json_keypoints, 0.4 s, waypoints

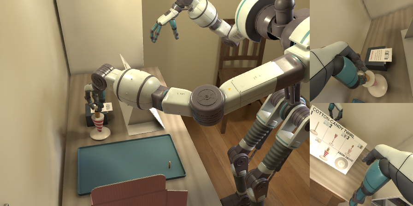R 387 -568 1105, 0 0 -100, 100 0 0, 119, tips 21 -14 152, 30 130 154, 6 130 155. L 854 -205 956, 1 -1 -100, -50 87 -1, 12, tips 20 -39 153, 34 -68 154, 9 -76 154. Base. Camera 915 956 1759, -24 -79 -57, -96 29 0
{"right": {"points": [386.7, -567.8, 1225.2, 317.4, -567.9, 1105.1, 456.4, -567.9, 1105.3], "thumb": [21.3, -13.6, 151.9], "index": [30.0, 129.6, 153.6], "middle": [5.7, 130.3, 154.5]}, "left": {"points": [853.1, -203.5, 1076.5, 845.6, -190.6, 956.3, 861.8, -218.8, 956.7], "thumb": [20.4, -39.1, 152.8], "index": [33.8, -68.1, 154.2], "middle": [8.5, -75.7, 153.9]}, "base": [0.0, 0.0, 0.000]}

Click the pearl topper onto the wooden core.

{"right": {"points": [388.7, -568.4, 1224.6, 319.2, -568.4, 1104.6, 458.2, -568.4, 1104.6], "thumb": [21.2, -13.5, 151.9], "index": [30.0, 129.5, 153.6]}, "left": {"points": [854.0, -203.8, 1058.5, 848.9, -195.5, 938.4, 859.6, -213.6, 938.6], "thumb": [23.9, -68.5, 142.3], "index": [30.9, -55.6, 148.9], "middle": [7.9, -61.4, 148.0]}, "base": [-0.6, -0.2, 0.000]}
